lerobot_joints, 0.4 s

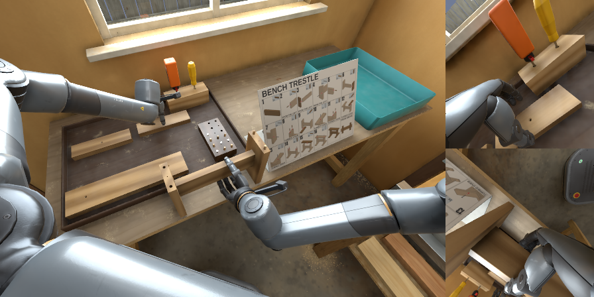R joints 65 36 -113 115 -16 -54 -75, 442 100 944, 74 67 -1, 0 -1 -100, 63, tips 17 5 124, 27 84 125, 6 84 124, -16 85 121. L joints 70 72 -110 87 42 -42 108, 636 443 906, 1 1 -100, -77 -64 -1, 68, tips 17 -5 124, 27 -88 125, 6 -89 125, -16 -90 121. Torso joints 753. Base. Camera 120 21 1499, 57 17 -80, 29 -96 0
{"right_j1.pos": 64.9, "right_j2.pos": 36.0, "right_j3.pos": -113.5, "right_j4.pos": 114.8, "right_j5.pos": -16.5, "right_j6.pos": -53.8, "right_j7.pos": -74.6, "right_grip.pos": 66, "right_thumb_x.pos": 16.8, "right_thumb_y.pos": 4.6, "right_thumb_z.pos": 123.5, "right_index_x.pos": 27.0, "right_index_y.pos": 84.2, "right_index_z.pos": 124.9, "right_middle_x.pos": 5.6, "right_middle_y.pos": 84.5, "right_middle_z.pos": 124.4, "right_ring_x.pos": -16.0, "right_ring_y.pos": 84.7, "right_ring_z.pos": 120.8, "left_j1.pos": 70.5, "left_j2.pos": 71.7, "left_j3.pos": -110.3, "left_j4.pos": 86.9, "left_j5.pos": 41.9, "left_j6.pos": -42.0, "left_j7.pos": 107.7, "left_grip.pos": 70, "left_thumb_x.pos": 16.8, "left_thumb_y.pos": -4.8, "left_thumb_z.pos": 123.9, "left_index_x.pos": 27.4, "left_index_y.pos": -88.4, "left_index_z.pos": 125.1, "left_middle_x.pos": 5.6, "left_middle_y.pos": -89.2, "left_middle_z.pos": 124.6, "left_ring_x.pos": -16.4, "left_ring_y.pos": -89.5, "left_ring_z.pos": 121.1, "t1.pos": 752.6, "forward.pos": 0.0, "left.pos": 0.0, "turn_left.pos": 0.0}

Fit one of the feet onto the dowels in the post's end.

{"right_j1.pos": 64.5, "right_j2.pos": 35.9, "right_j3.pos": -113.7, "right_j4.pos": 114.2, "right_j5.pos": -16.7, "right_j6.pos": -53.4, "right_j7.pos": -74.3, "right_grip.pos": 50, "right_thumb_x.pos": 21.4, "right_thumb_y.pos": 56.1, "right_thumb_z.pos": 110.6, "right_index_x.pos": 28.0, "right_index_y.pos": 61.1, "right_index_z.pos": 121.6, "right_middle_x.pos": 2.6, "right_middle_y.pos": 70.8, "right_middle_z.pos": 122.4, "right_ring_x.pos": -20.0, "right_ring_y.pos": 79.1, "right_ring_z.pos": 120.8, "left_j1.pos": 66.7, "left_j2.pos": 67.9, "left_j3.pos": -109.7, "left_j4.pos": 82.3, "left_j5.pos": 39.3, "left_j6.pos": -40.2, "left_j7.pos": 110.3, "left_grip.pos": 71, "left_thumb_x.pos": 16.9, "left_thumb_y.pos": -4.5, "left_thumb_z.pos": 123.9, "left_index_x.pos": 27.2, "left_index_y.pos": -88.6, "left_index_z.pos": 125.0, "left_middle_x.pos": 5.6, "left_middle_y.pos": -88.6, "left_middle_z.pos": 124.6, "left_ring_x.pos": -16.9, "left_ring_y.pos": -89.5, "left_ring_z.pos": 121.2, "t1.pos": 752.3, "forward.pos": 0.0, "left.pos": 0.0, "turn_left.pos": 0.0}
